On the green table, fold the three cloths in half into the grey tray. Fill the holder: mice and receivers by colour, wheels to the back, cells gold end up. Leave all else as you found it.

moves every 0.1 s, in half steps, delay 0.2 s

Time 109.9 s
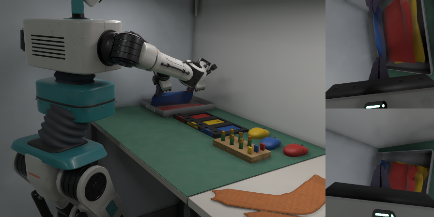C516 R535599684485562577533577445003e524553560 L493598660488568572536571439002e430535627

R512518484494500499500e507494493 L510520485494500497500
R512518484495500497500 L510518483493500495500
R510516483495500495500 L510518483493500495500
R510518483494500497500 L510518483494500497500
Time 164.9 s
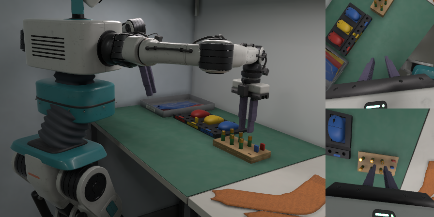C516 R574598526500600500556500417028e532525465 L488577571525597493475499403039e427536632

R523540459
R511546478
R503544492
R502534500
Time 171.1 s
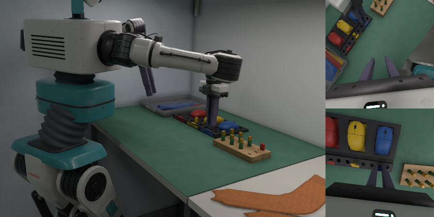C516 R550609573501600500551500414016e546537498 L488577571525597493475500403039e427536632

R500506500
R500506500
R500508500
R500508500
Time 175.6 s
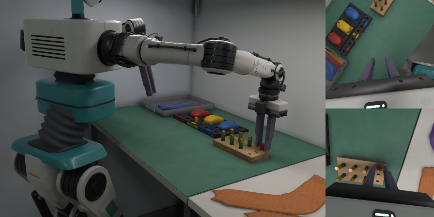C516 R587611519500600500555500417028e534526468 L488577571525597493475500403039e427536632

hold
R500500500500500500497
hold
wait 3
R500500500500500500497
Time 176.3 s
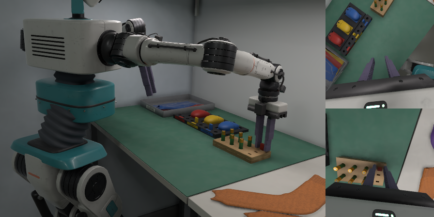C516 R587612519500600500555499417028e534526468 L488577571525597493475500403039e427536632

hold
R500500500500500500497
hold
R500500500500500500497
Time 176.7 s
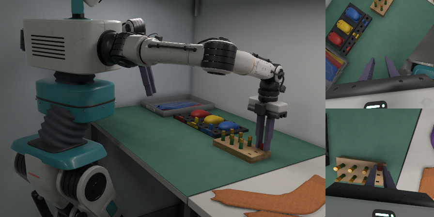C516 R587612519500600500555499417022e534526468 L488577571525597493475500403039e427536632

hold
R500500500500500500497
hold
R500500500500500500497
hold
R500500500500500500497
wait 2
R500494500
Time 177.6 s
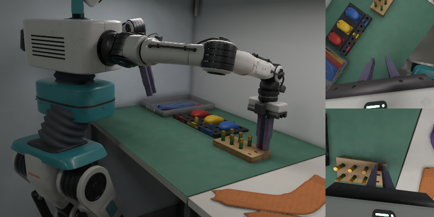C516 R587612519500600500555499417016e534526468 L488577571525597493475500403039e427536632

R500490500
R500484500
R500478500
R499464504
R493452509
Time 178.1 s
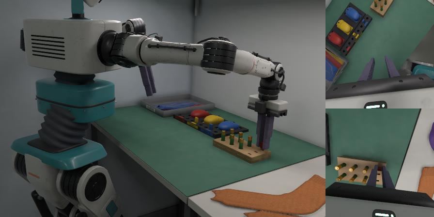C516 R587609519500600500555499417016e534526468 L488577571525597493475500403039e427536632

R485450522
R475452536500502500500
R467468551
R461484558
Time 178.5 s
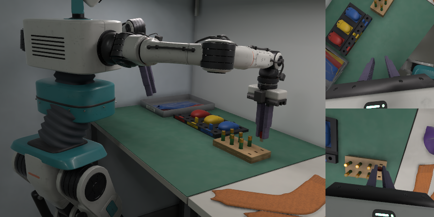C516 R586600521501600500555499417016e534525467 L488577571525597493475500403039e427536632

R458496562500502502500
R458498562
R458500562
R458500564500502500500
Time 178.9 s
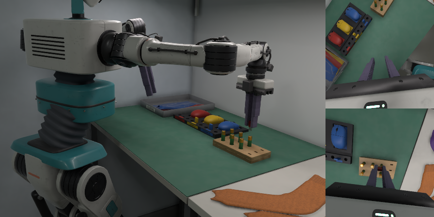C516 R579595532501600500555499416016e536527471 L488577571525597493475500403039e427536631

R458502564
R458502562
R458500562
R458500562
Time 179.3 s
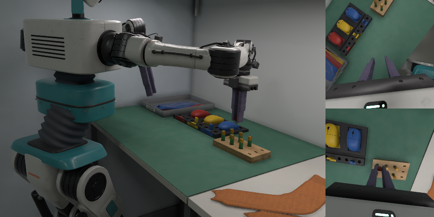C516 R568595548501600499553499415016e540530478 L488577571525597493475500403039e427536631

R458500562
R458500562500502502500e513510549
R460500562e512510557
R460502562e510512559
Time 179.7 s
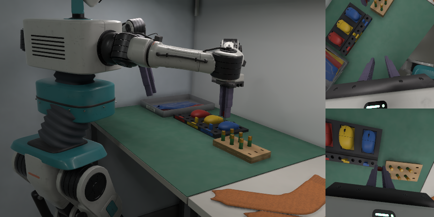C516 R559595562500600499553499415016e544535489 L488577571525597493475500403039e427536631

R458502562502500500500e508512557
R458500562
R458500562
R458500562500502500500
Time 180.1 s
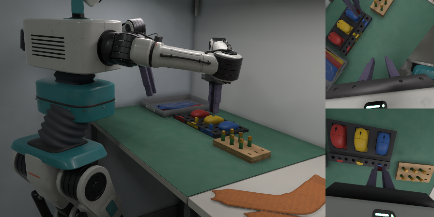C516 R550596576500600500552500415016e546537502 L488577571525597493475500403039e427536632

R458502562
R458502562
R460500562
R460502562
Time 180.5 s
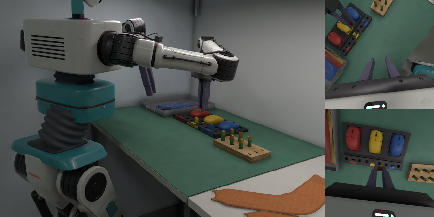C516 R541596590500600500551500414016e546540516 L488577571525597493475500403039e427536631

R458504562
R458508562e481500565
R461518558
R465532551
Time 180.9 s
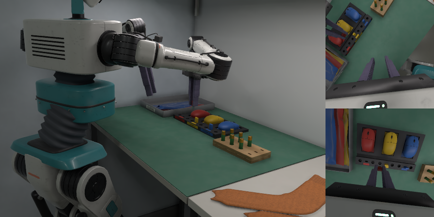C516 R532596604500600499551499414016e544542531 L488577571525597493475500403039e427536631

R475542536
R487544520
R495536509
R498526502
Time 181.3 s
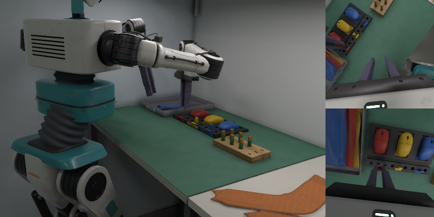C516 R524603615500600499551499414016e539544542 L488577571525597493475500403039e427536631

R500514500
hold
hold
hold
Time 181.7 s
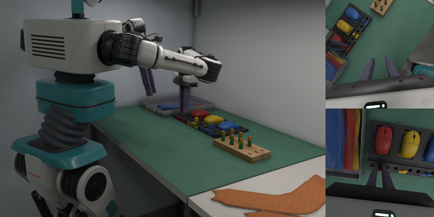C516 R524609616500600500551500414016e538547543 L488577571525597493475500403039e427536632

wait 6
R500502500
R500504500
R500506500
R500506500
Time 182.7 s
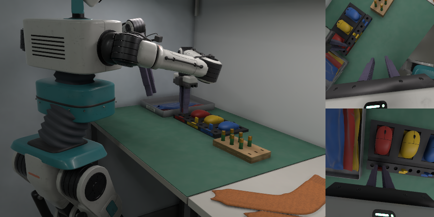C516 R524609616500600500551500414016e538547543 L488577571525597493475500403039e427536632

R500506500
R500508500
R500508500
R500506500
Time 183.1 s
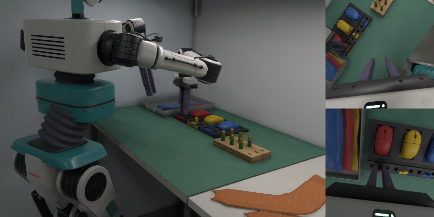C516 R524610616500600500551500414016e538547543 L488577571525597493475500403039e427536632

R500506500
R500506500
R500506500
R500506500
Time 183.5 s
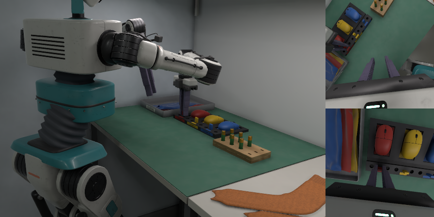C516 R524612616500600500551500414016e538548543 L488577571525597493475500403039e427536632

R500506500
hold
hold
R500502500500502500512
hold
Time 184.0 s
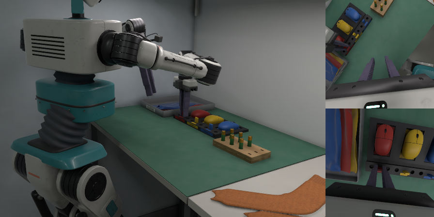C516 R524613616500600500551500414016e538548543 L488577571525597493475500403039e427536632

hold
hold
R500492500
R500480500
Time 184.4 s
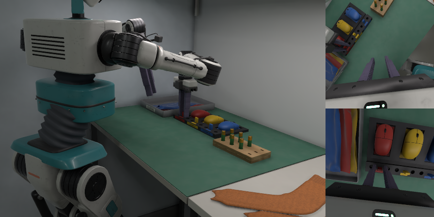C516 R524613616500600500551500414028e538549543 L488577571525597493475500403039e427536632

R500464500
R501452496
R508446485
R516448468e519472473
